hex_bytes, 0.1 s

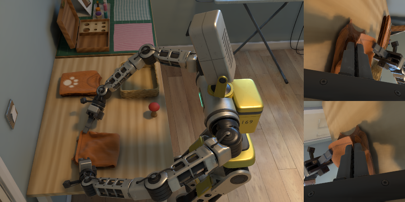R -315 1234 992, -39 48 -78, 2 86 52, 3. L -311 1231 814, -37 43 82, 2 -88 47, 3. Base. Camera 1271, 0 72 69, 100 0 0

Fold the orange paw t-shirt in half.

7FF80A8057B18027DEF627FE7F080585780582FF45800800800
